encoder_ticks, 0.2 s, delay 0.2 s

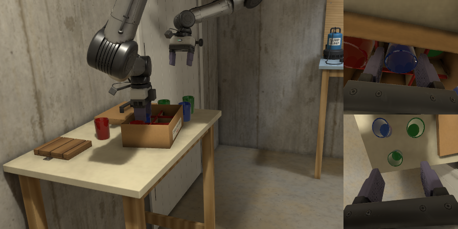R joints -2 62 -40 125 55 -63 -45, 270 -274 214, 0 31 -95, 100 2 0, 65. L joints 21 17 -77 91 25 -80 85, 288 20 73, 0 0 -100, 23 -97 0, 56. Torso joints 631. Base. Camera -323 1009 426, 43 -85 -29, -90 -44 -5
2021,2754,1592,3468,2672,1326,1532,65,2286,2243,1173,3086,2330,1133,3016,56,631,0,0,2048

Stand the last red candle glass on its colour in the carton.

2022,2754,1592,3468,2672,1326,1532,65,2299,2260,1189,3143,2347,1085,3018,56,631,0,0,2048
